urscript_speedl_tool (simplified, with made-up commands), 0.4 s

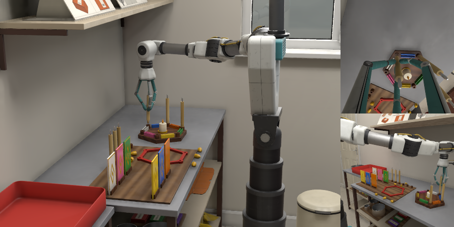R -116 671 2523, 1 100 0, 98 -1 -20, 11, tips 0 -10 199, 11 7 200, -12 5 200. Base. Camera 793, 0 27 96, 100 1 0

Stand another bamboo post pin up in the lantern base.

speedl(in_tool([-0.001, -0.003, 0.010, -0.02, 0.00, 0.00]), a=5)
rq_move(255)
set_thumb([0.000, 0.000, 0.000])
set_index([0.000, 0.000, 0.000])
set_middle([0.000, 0.000, 0.000])
set_base([0.000, 0.000, 0.000])
